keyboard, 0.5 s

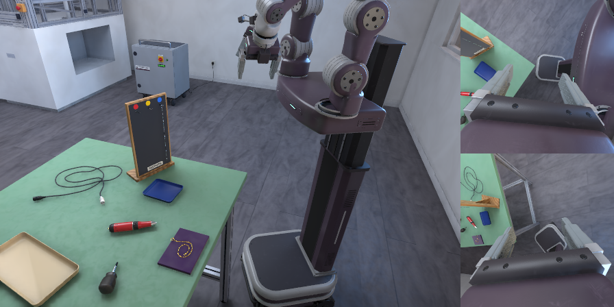R 70 319 1382, -42 90 -12, 33 28 90, 94. L 94 272 935, -7 90 43, 99 1 14, 94. Base. Camera 693, 2 53 85, 100 -4 0

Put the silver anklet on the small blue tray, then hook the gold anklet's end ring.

B 13 21 -3.2
